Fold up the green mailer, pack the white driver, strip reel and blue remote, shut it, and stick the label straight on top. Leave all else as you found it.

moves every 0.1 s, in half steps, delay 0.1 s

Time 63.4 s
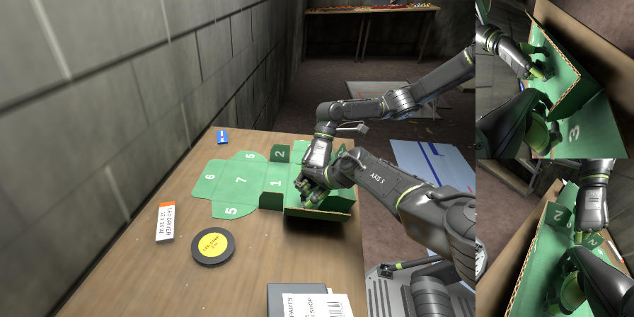C534 R556639416500600502453502412025t516519606i516575607m506544574r490540566l479539559e633597465 L535629385441580491493484402002t516466606i520442608m507456566r490458558l479459553e565559295

L465462503504502477500t500506499m500501504r500500502l500500502
L460464506505502472500t501502500i499499500m500501503
L460470506504502470500r500500502
Ri497514505 L461474508504502470500r500500502l500500502
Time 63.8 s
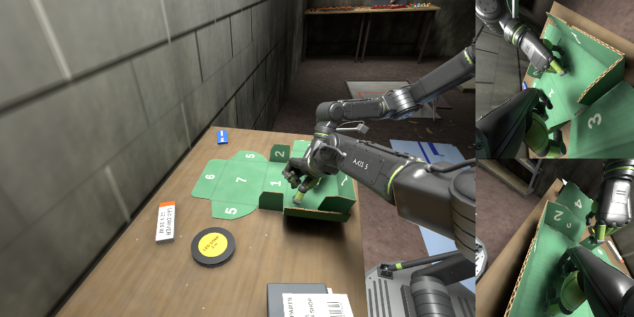C534 R556638416500600502453502412026t516519607i516576607m506544574r490540566l479539559e633597465 L529620386454588494488488401027t516482606i516424608m507456573r490459563l479460557e562548296

L460478510504500470500t500499500i500501500
L460484510504500470500
Rt500495501i497513505 L463486511506502469500r500501501l500501501
Rt499495501 L463488511506502469500
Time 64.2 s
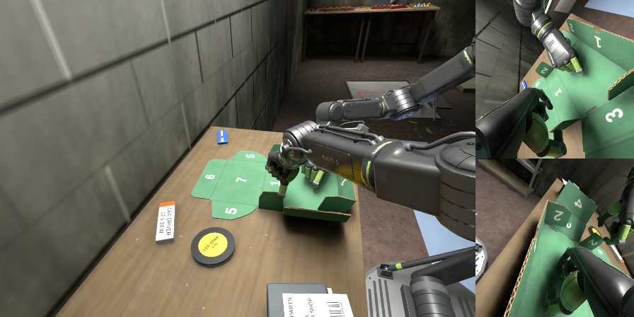C534 R556638416500600502453502412026t516519607i516576607m506544574r490540566l479539559e633597465 L521616388474597497486493401026t516482607i516425608m507456574r490459565l478460559e559546302

L462488509504500470500
L471500509503500476500
Rt500496501 L488524507e498514533
Ri497512505 L497542504e501516518
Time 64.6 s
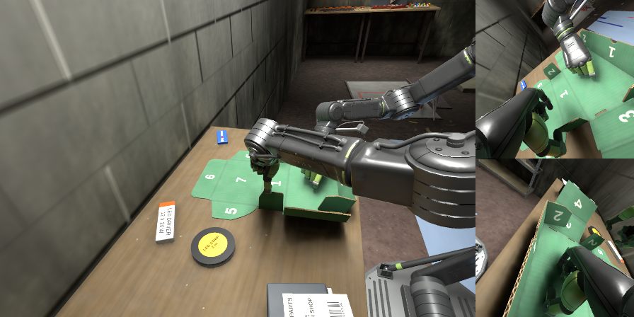C534 R556638416500600502453502412027t516518607i516576607m506544574r490540566l479539559e633597465 L514614390496600501484500401026t516482607i516425608m507456574r490460566l478461560e558551313

L499544503
Rt499496501 L501542502500500500500
L499538503
L499530503
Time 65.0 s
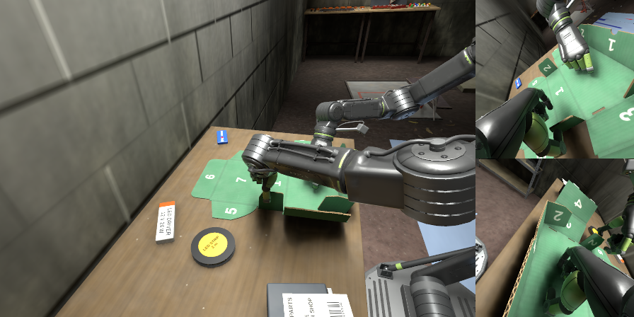C534 R556638416500600502453502412027t517518607i516576607m506544574r490540566l479539559e633597465 L514623391497600501484500401026t516482607i516425608m507456574r490460566l478461560e559555316

Ri497511505 L499518503
L498508501
Rt499496500
L500500500
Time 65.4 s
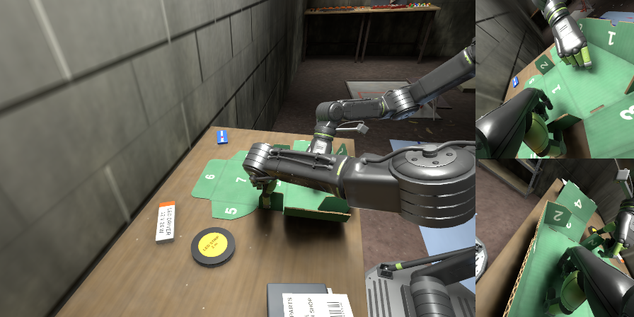C534 R556638416500600502453502412027t516518607i516576607m506544574r490540566l479539559e633597465 L514628392497600501484500401026t516482607i516425608m507456574r490460566l478461560e559558318

hold
Rt500497500
Lt501495500i501505500
hold
Li501505500
Ri497511506 L499500498i500505500
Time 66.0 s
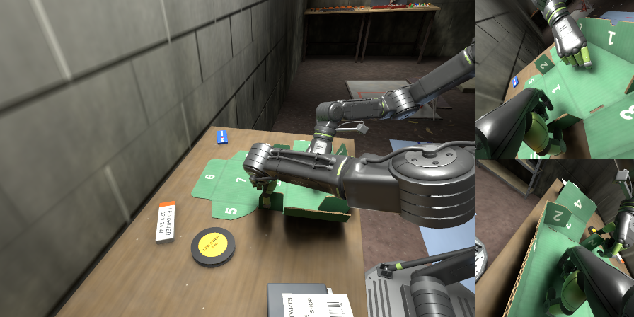C534 R556638416500600502453501412027t516518606i516575607m506544574r490540566l479539559e633597465 L514628392496600501484500401021t517478607i517428608m507456574r490460566l478461560e559558318

Li500505500
Rt501497500 L501500497t499504500i500505500
L501500497i500505500
Rt501498500 L498500496i501505500
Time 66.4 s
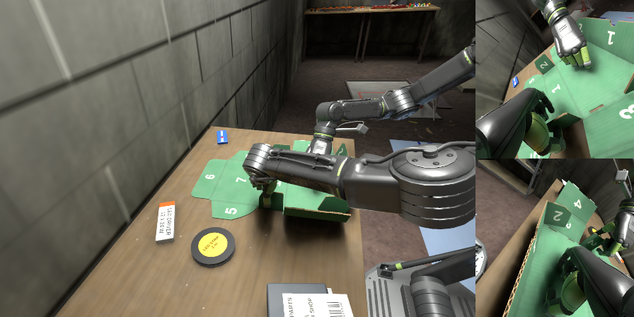C534 R556638416500600501453501412027t516518606i516575607m506544574r490540566l479539559e633597465 L514628391496600501484500401017t517477607i517434608m507457574r490460566l478461560e559558318

L497500495i501505500
L497500495i501505500
Rt502498499 L500500496i500505500
Rt502499499 L500498496i500505500
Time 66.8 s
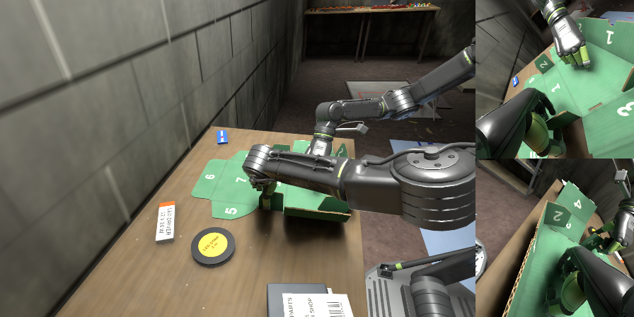C534 R556638416500600501453501412027t517517606i516575607m506544574r490540566l479539559e633597465 L514628390497600501484500401017t516481607i518440608m507457574r490460566l478461560e559558317

Rt503499499 L497498495i500505500
L497500495i501505500
Li500501500
Rt502498500 L501500497t501492498i501506496m500500499r500500499l501499499
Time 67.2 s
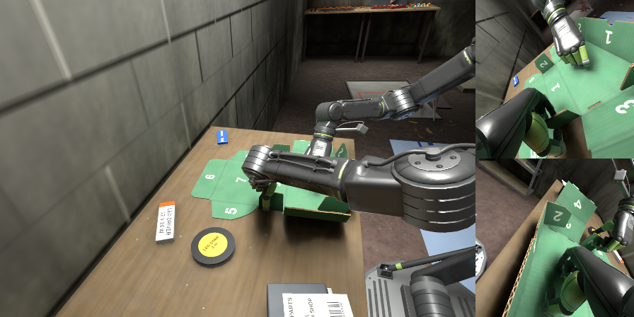C534 R556638416500600501453501412026t518518606i516575607m506544574r490540566l479539559e633597465 L513628389496600501484500401015t516481607i519446608m507457574r490460566l478461560e559558316

L499498498t501496500i500503500m500500501r500499500l501500500
Lt501495500i500502500
Lt501496501r500500501
L500500500t501496500
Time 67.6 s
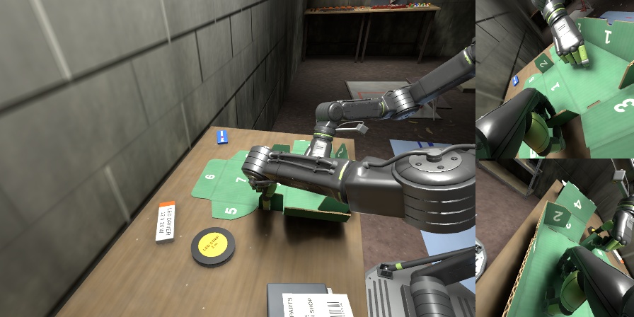C534 R556638416500600501453501412026t518518606i516575607m506544574r490540566l479539559e633597465 L513628389497600501484500401008t517476606i519449608m507457574r490460566l479461560e559558316

Lt500495500
Ri497512505 Lt500495500
Lt500495500
Lt500495500
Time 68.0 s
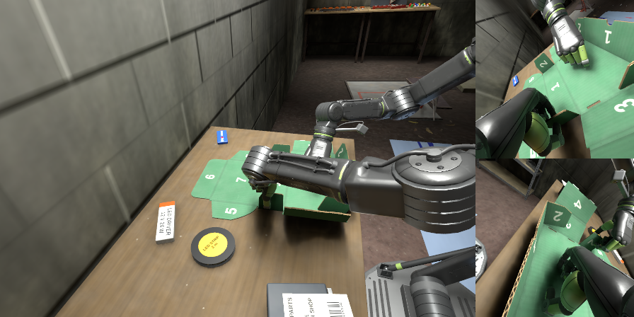C534 R556638416500600501453501412026t518518606i516575607m506544574r490540566l479539559e633597465 L513628389496600501484500401002t517470607i519449608m507457575r490460566l479461560e559558316

Lt501495497i501505497m500500499r500500499l500500499
Rt502498500 Lt502486492i503513491m500500497r500500497l500500498
L503500501t503478485i505519484l500500497
Lt503477484i505519483m500500497r500500497l501500497
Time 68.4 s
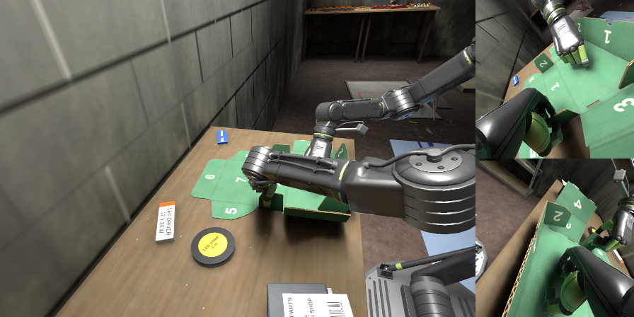C534 R556638416500600501453501412026t518518606i516575607m506544574r490540566l479539559e633597465 L513628389496600500484500401000t518466606i520451606m507456574r490460565l479461559e559558316

Lt503475483i505521482m500500497r500500497
Lm500500497r500500497l501499497
L500500500500500500500m500500497r500500497
Lm500500497r500500497l500500498
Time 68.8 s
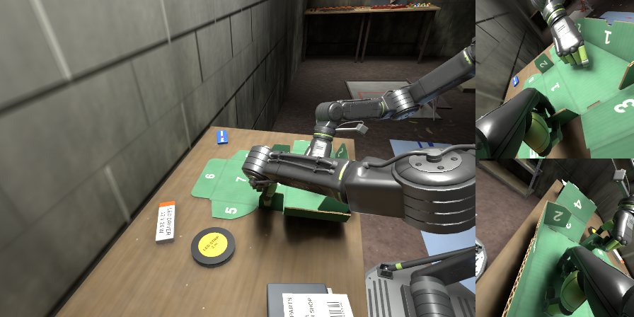C534 R556638416500600501453501412026t518518606i516575607m506544574r490540566l479539559e633597465 L514628389496600501484500401000t518465606i520451606m507455571r491460562l479461556e559558316

L501500497m500500497r500500497l500500498
hold
L505496497498500505500i505521481m500500497r499499498l500499498
L511492496499500510500
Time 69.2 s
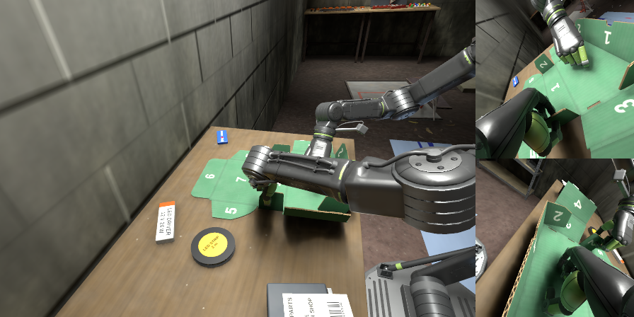C534 R556638416500600501453501412026t518518606i516575607m506544574r490540566l479539559e633597465 L514628389496600501483500401000t518465607i520451607m507454569r491460558l479461553e559558316

L518488495497500515500
L526488493495500521500m500500497r500499499l500499499e500466454
L535490492496498525500
L541496491496498527500
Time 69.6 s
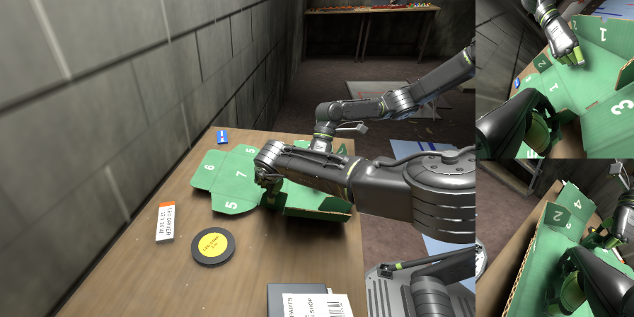C534 R556638416500600501453501412026t519518606i516575607m506544574r490540566l479539559e633597465 L516626389487599500483497401000t518465607i520451607m507453567r490459557l479460552e559554309

L545502494496498527500r500498499l500499499
L548508496496498525500
L551514497496500525500
Ri498508505 L552520495496500525500
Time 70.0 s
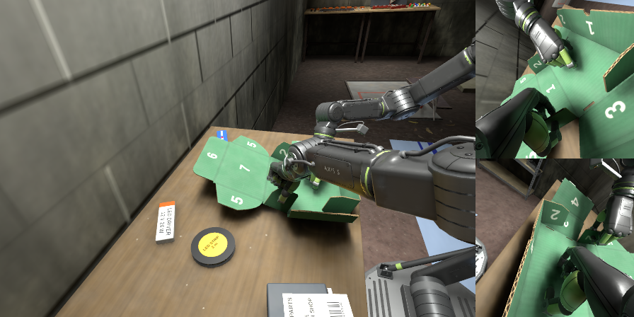C534 R556638415500600501453501412028t520518606i516578607m506544574r490540566l479539559e633597465 L522624387464593496487491401000t516465607i520452607m506452565r490457556l478458551e559546301

Ri497507506 L550526496496498523500
L545532496496498523500
Ri498506506 L537532496497498520500
Rt500499500 L529530495498496517500
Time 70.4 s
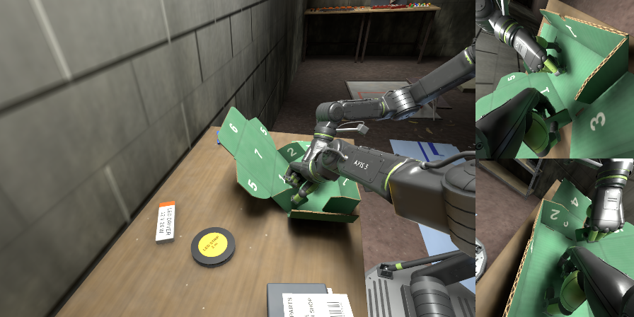C534 R556638415499600501453501412028t520518606i516578607m506544574r490540566l479539559e633597464 L530625386446584494490486401000t515465607i520452607m507452565r490457556l478458551e561550297

Ri498505505 L520526498498498513500
L512522498498500508500
Rt499499500 Lt505475481m500502499
Ri498504505
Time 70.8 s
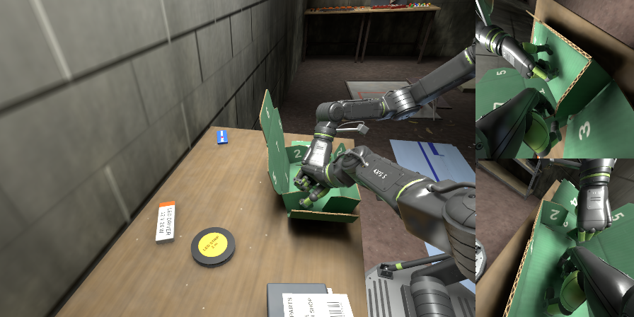C534 R556638415499600501453500412028t519517606i516578608m506544574r490540566l479539559e633597464 L534627385437577492493485401000t516465607i520451607m507453565r490457556l478458551e564557295

L500514500499500498500
Ri498503505
R505532509
hold
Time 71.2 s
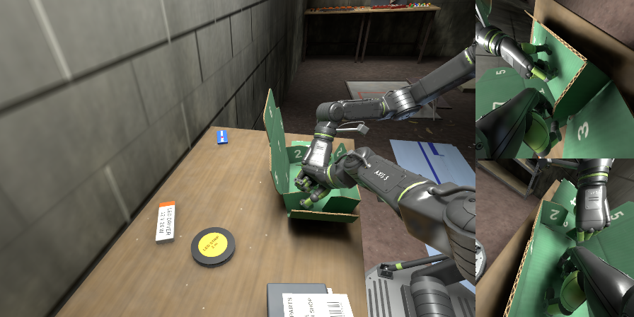C534 R556638415499600501452500412028t519517606i516577608m506544574r490540566l479539559e633597464 L535627385436576492494485401000t516465607i520451607m507454564r490457556l478458551e564558295

Ri498502505 L502514499498500496500
L504514495500494491500
Rt498500500 L508516493500490488500e498498501
Ri498502505 L510518492499492494500
Ri498501505 L509516495498496501500
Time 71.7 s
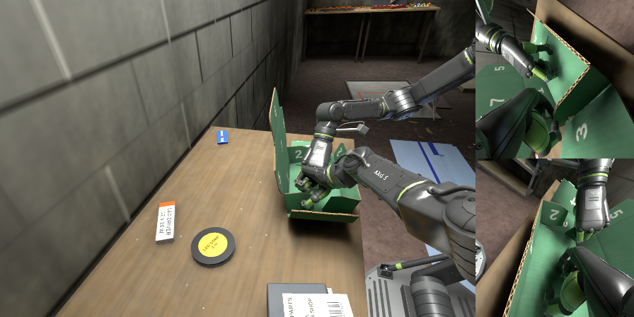C534 R556638415499600501452500412028t519517607i516577608m506544574r490540566l479539559e633597464 L535628385439578491496486401000t516465607i520451607m507454564r490457556l478458551e564557295

Ri499501505 L507512496499498503500
hold
L503508496498498501500
Ri499501505
